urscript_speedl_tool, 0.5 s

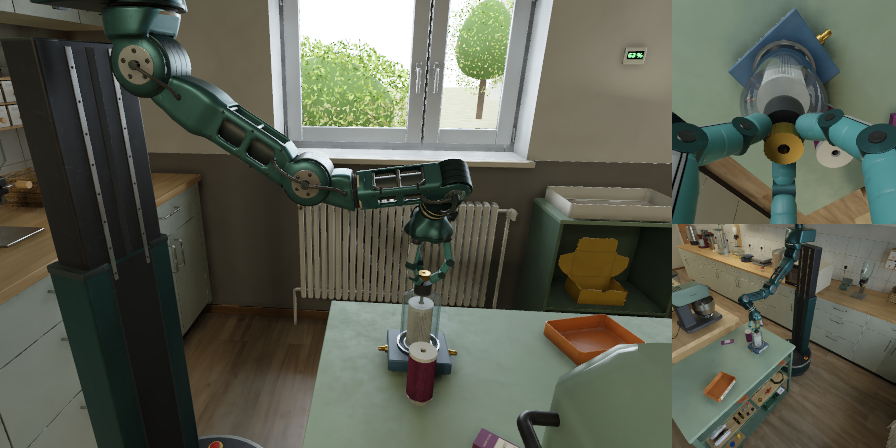R 194 422 798, -1 100 -1, 24 0 -97, 22, tips 0 -19 152, 16 9 151, -17 10 151. Base. Camera 640, 0 35 94, 100 0 0

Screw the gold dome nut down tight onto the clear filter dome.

speedl(in_tool([-0.002, -0.002, -0.002, 0.02, -0.03, 2.25]), a=5)
rq_move(243)
set_thumb([0.000, 0.012, -0.008])
set_index([-0.015, -0.008, -0.011])
set_middle([0.014, -0.009, -0.011])
set_base([0.000, 0.000, 0.000])
